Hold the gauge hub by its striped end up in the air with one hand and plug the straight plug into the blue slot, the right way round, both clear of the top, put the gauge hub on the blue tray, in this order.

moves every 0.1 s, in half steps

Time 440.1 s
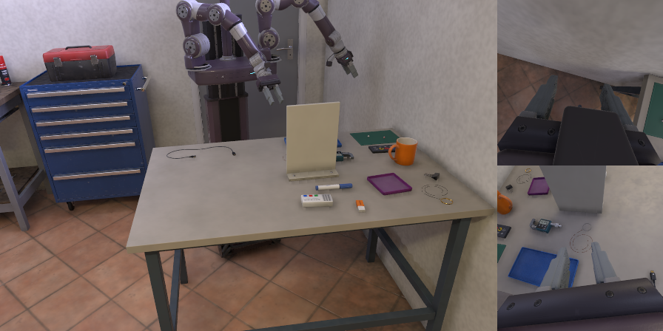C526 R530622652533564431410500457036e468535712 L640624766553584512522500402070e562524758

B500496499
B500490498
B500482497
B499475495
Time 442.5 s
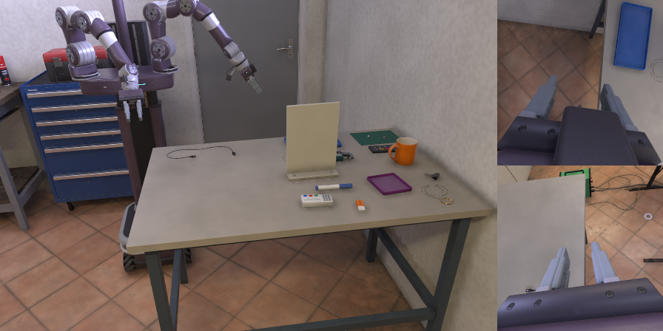C526 R379622613520564426403500474036e329535684 L509624706554584502504500400070e431524712

B499451490
B499456491
B499461493
B499468494
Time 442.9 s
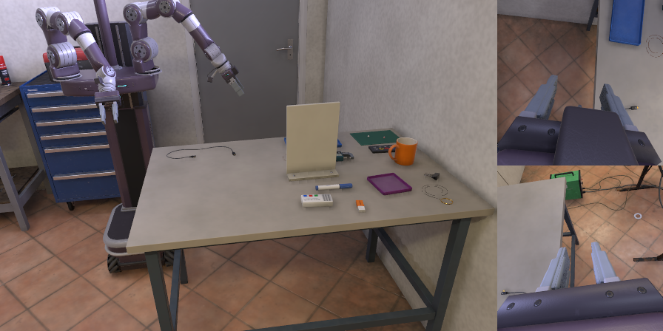C526 R357622610518564426403500477036e309535682 L489623699554584500501500400070e411524708

B500475495
B500482496
B500488498
hold
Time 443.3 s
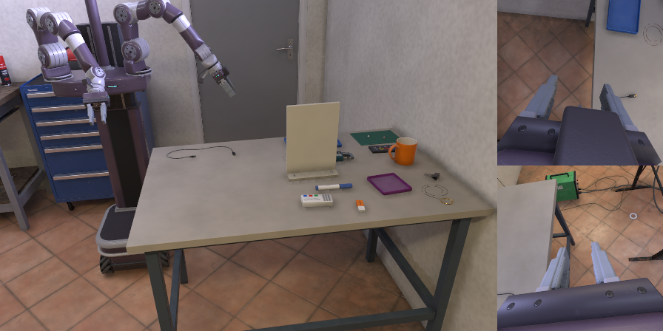C526 R347622609517564425402500478036e300535681 L480623696554584500500500400070e402524706

hold
hold
hold
hold
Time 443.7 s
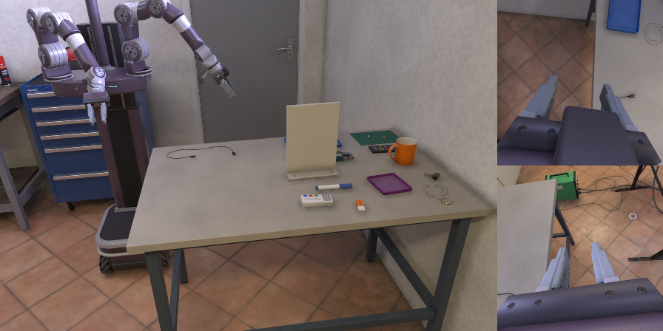C526 R347622609517564425402500478036e300535681 L481624697554584500500500400070e402524706

hold
hold
hold
hold
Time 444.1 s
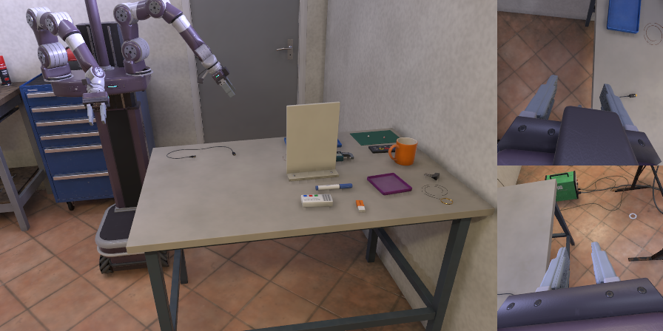C526 R347622609517564425402500478036e300535681 L480624696554584500500500400070e402524706

B502500500
B506500500
B513501500
B521501500
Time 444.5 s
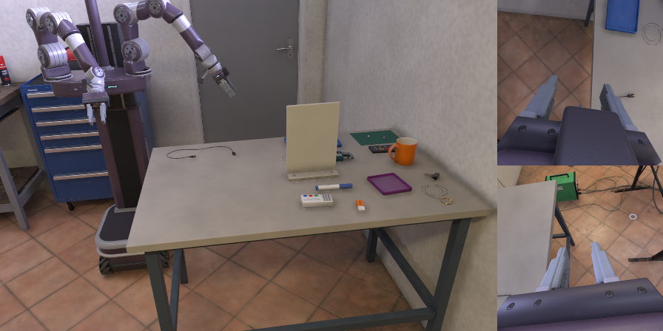C526 R347622607517564425402500478036e300535678 L480623695554584499500499400070e402524703

B528502500
B535502500
B541502500
B547503500
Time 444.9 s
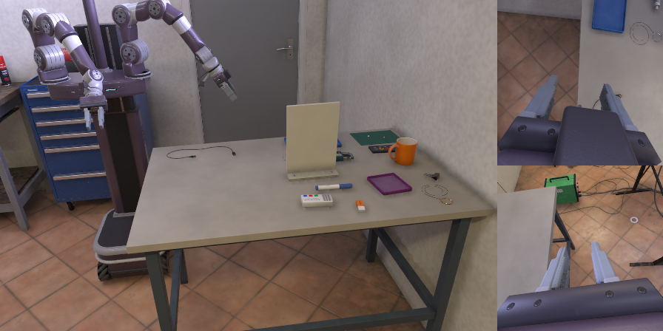C526 R350622594517564425402500478036e302535664 L483624682554584500500500400070e405524689

B553503501
B557503501
B561504500
B565504500
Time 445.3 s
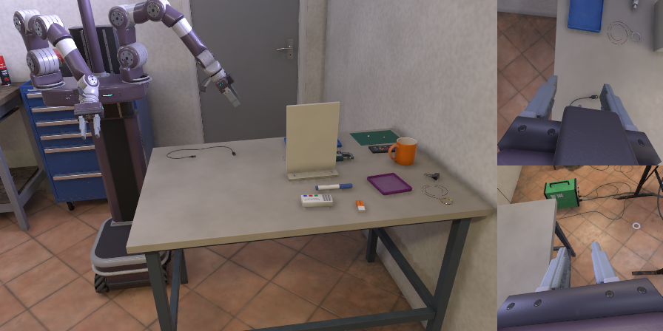C526 R354622572517564425402500478036e307535640 L487624660554584500500500400070e409524665

B568504500
B571504500
B572504500
B573504501
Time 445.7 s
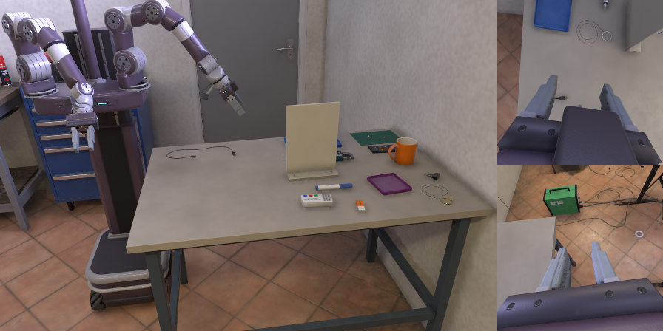C526 R360622538517564425402500478036e312535610 L493624626554584500500500400070e415524635

B573504501
B571504500
B570504500
B568504500
